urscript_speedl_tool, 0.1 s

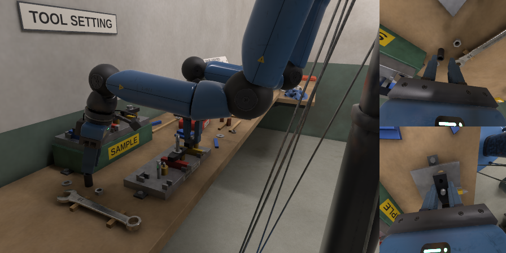R 17 307 765, 1 100 1, 89 0 -45, 27. L -247 309 571, -26 97 -2, 6 0 -100, 29. Base. Camera 375, 1 33 94, 100 -3 0

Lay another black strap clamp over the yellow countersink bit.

speedl(in_tool([-0.002, -0.001, 0.021, 0.00, 0.00, 0.00]), a=5) # right
rq_move(205) # right
speedl(in_tool([0.000, 0.000, 0.000, 0.00, 0.00, 0.00]), a=5) # left
rq_move(176) # left
set_base([0.000, 0.000, 0.00])
